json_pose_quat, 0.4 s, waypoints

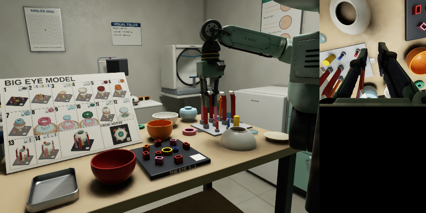R 592 50 147, -1 0 -100, 4 100 0, 22. Base. Camera -59 412 282, 95 -25 -20, -26 -96 -4
{"arm": {"position": [0.592, 0.050, 0.147], "rotation": [0.004, -0.020, -1.000, -0.001], "gripper": 0.022}, "base": [0.000, 0.000, 0.000]}

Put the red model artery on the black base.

{"arm": {"position": [0.647, -0.008, 0.121], "rotation": [0.000, -0.026, -1.000, 0.000]}}
